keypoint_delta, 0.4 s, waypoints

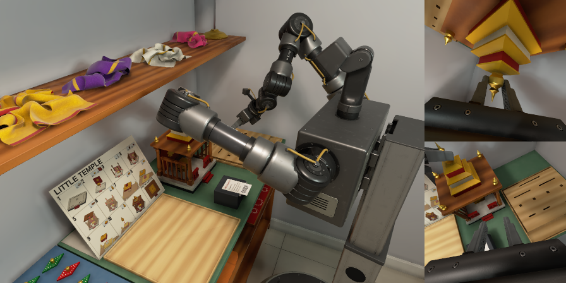R 109 575 1115, -49 77 41, 64 0 77, 34. L -133 562 1178, -17 57 80, -98 0 -21, 28. Base. Camera 884, 0 51 86, 100 0 0

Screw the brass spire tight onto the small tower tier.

R500500500 L468501499567500516559500486 B500500500
